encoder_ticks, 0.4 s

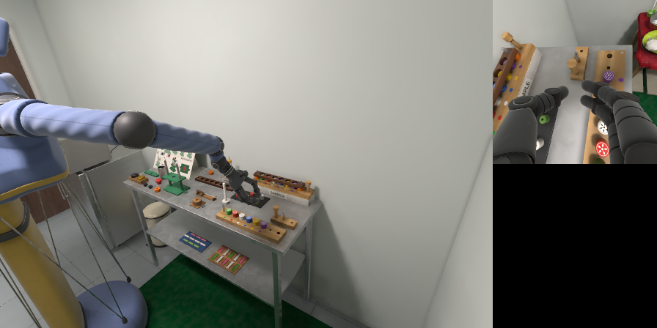R joints 86 60 -114 88 -49 -38 -85, 861 -649 991, 46 -44 -77, -87 -40 -29, 21, tips 0 -23 177, 15 21 178, -15 21 178. Torso joints 908. Base. Camera 197 -1515 1702, 53 73 -43, 79 -61 -8
3024,2727,755,3052,1493,1613,1076,21,0,-23,177,15,21,178,-15,21,178,908,0,0,2048

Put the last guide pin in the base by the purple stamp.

3015,2703,749,2899,1566,1699,984,21,0,-23,176,15,22,178,-15,22,178,908,0,0,2048
